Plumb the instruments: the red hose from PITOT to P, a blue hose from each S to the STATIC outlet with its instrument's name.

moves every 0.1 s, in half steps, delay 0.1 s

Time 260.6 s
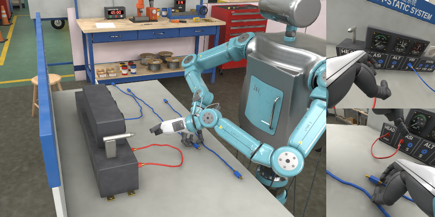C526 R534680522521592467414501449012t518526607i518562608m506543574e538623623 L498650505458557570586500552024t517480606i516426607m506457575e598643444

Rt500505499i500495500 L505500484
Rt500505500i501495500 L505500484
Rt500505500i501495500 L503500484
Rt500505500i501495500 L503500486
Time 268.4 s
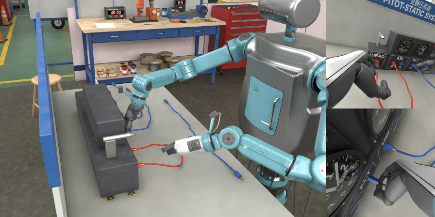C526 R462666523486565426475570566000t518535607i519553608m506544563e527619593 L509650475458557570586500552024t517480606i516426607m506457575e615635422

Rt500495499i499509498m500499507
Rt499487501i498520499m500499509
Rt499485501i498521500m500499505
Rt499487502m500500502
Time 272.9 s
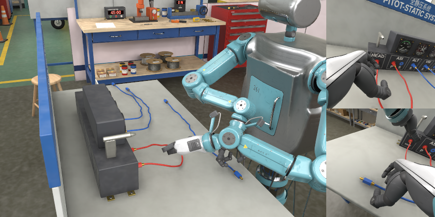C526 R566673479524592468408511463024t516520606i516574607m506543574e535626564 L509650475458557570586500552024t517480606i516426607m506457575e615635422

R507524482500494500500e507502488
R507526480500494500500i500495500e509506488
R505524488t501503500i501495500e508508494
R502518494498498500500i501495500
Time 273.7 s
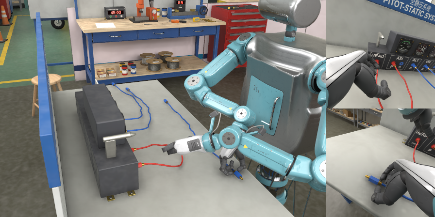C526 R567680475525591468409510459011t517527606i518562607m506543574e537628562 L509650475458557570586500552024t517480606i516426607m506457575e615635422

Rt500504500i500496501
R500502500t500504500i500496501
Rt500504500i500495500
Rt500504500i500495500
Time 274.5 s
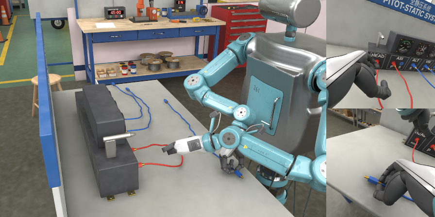C526 R566678478525592468409511461001t517533606i519555608m506543574e536627564 L509650475458557570586500552024t517480606i516426607m506457575e615635422

R452488554502512494500t501503499i501498498e473488557
R441494569502514494500t500503499i500497499m500500497e469484573
R437496575502516494500m500500497e472484583
R435498575502516494500m500500497e478484587
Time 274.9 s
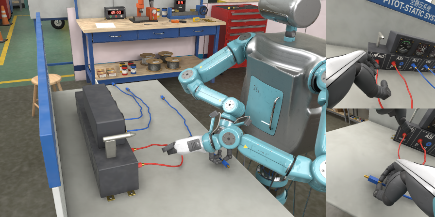C526 R554676491526591466406516471000t518535606i519555607m506543570e530625578 L509650475458557570586500552024t517480606i516426607m506457575e615635422

R435498575502516494500t500503499m500500497e484480587
R435496575502516494500e488476587
R435496575502516494500i501496499m500500497e494474586
R437498573502516494500e500474584
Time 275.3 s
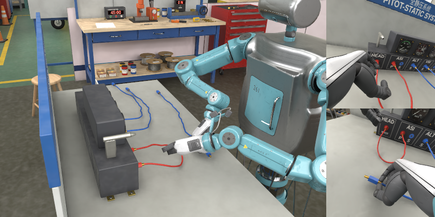C526 R540675507526590464404520482000t518535606i519555608m506543567e527620597 L509650475458557570586500552024t517480606i516426607m506457575e615635422

R437496565502516494500e503474572
R438492555502518492500t500504499i500496498m500501498e503474558
R441488533502524490500e499478532
R444484510499530488500
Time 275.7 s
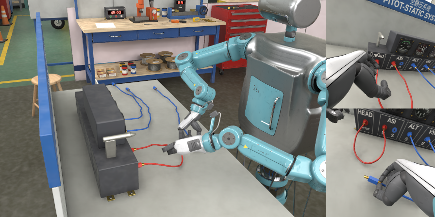C526 R527674519526589461404526496000t517535606i519554608m506544564e528615610 L509650475458557570586500552024t517480606i516426607m506457575e615635422

R446480494499532486500
R447480488499532486500
R447478486499534486500
R449478484497534488500t501504498i501495498
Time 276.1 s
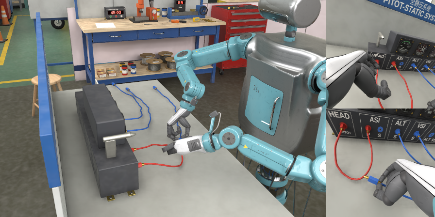C526 R516669517525585454409537519000t517535607i519554608m506545564e526613607 L509650475458557570586500552024t517480606i516426607m506457575e615635422

R449478484495534488500
R449478486495534488500t501505497i501494497e491488476
R447478486495534488500t501507497i501494496m500500499
R447478486493534488500t501506498i501494497
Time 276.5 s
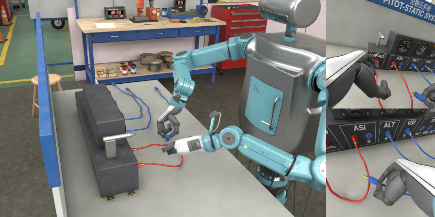C526 R506665514520582447418544537000t517535607i519554608m506544564e525612603 L509650475458557570586500552024t517480606i516426607m506457575e615635422

R451482486491534488500t501507497
R453486486491534488500i502493496
R457496488491534488500t501508496i502492495m500501499
R462504490492534490500t501509496i502491495
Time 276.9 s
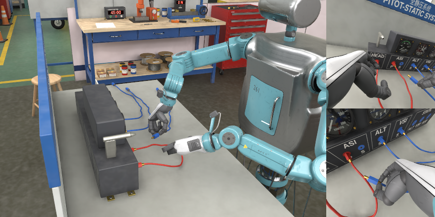C526 R495661510513577438434554553000t518535607i520554608m506544563e524611598 L509650475458557570586500552024t517480606i516426607m506457575e615635422

R466512492492534490500
R468516491490534490500i499492495e501508484
R468520493488534493500t502509495
R468518491488534495500t502508496i497494496
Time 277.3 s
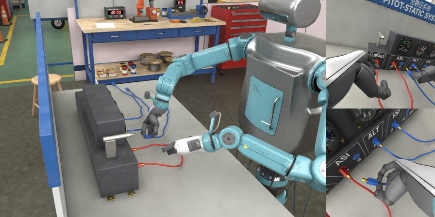C526 R487664508501571430456563564000t516535607i520553608m506545562e524613593 L509650475458557570586500552024t517480606i516426607m506457575e615635422

R470516491488532495500i501492495
R470516491490530494500t502506497i501494497
R469512489492522496500t502505498i500496498
R469506487496514498500m500499501
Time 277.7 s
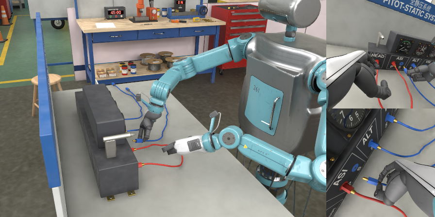C526 R479667506488566425472570566000t516535607i520553608m506545562e525616589 L509650475458557570586500552024t517480606i516426607m506457575e615635422

R476502491
R484500495m500499502
R492500496
hold
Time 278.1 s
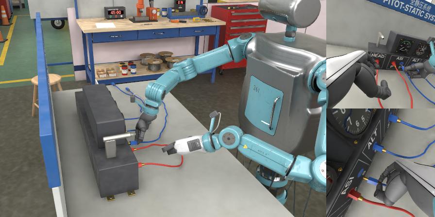C526 R475668504487565426474570566000t516535607i519553609m507544564e525616585 L509650475458557570586500552024t517480606i516426607m506457575e615635422

hold
hold
R496500502498502498500
R494500504
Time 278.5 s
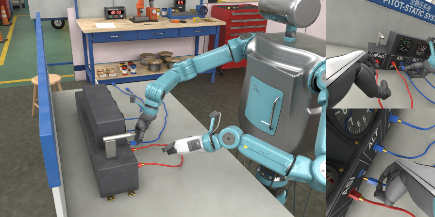C526 R475668504486565425474570566000t516535607i519553609m506544564e525616585 L509650475458557570586500552024t517480606i516426607m506457575e615635422

R490500506500502496500
R488498505500502496500
R488498501500502498500
R490500498
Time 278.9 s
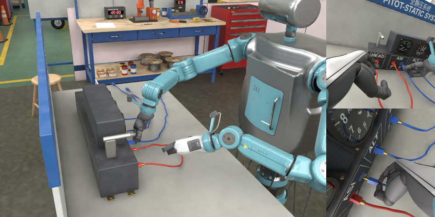C526 R473668505487565425477572566000t516535607i519553609m506544564e525615585 L509650475458557570586500552024t517480606i516426607m506457575e615635422

R492500496
R494500496
hold
hold
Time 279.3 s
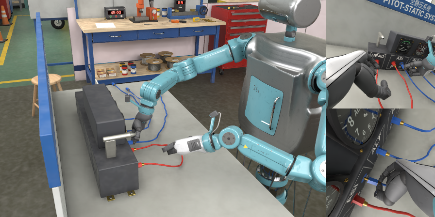C526 R472668505487565425478571566000t516535607i519554609m506544564e525615583 L509650475458557570586500552024t517480606i516426607m506457575e615635422

R498494496t502507497i501494497
R496490494t502510495i501491494
R496488492t503513493i502488492m500500499
R494490492t503514492i502487491
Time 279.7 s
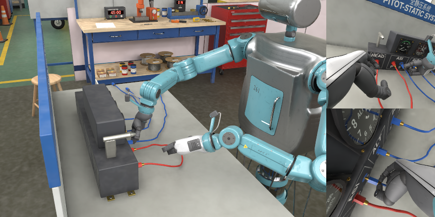C526 R472666504487565425478571566000t516535607i519553608m507544564e525614582 L509650475458557570586500552024t517480606i516426607m506457575e615635422

R488494493t503516491i503486490m500501499
R482494493
R480492491
R476490493
